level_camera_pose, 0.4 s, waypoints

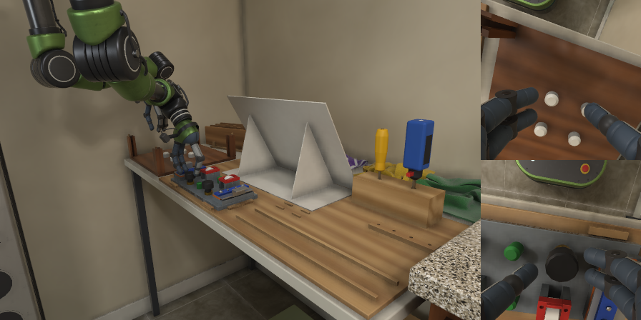R -171 297 951, 0 100 0, -76 0 65, 44, tips 0 -31 145, 12 30 146, -12 30 147. L -333 207 1235, 0 100 0, -75 0 66, 44, tips 0 31 146, 12 -30 146, -12 -30 147. Base. Camera 366, -1 28 96, 100 5 0
R457574488500600500424500565044t500500500i500500500m500500500 L417552559500600500425500566044t500500500i500500500m500500500 B500500500

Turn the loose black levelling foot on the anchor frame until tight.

R457552474502600509424495564044i500501500 Lt500501500
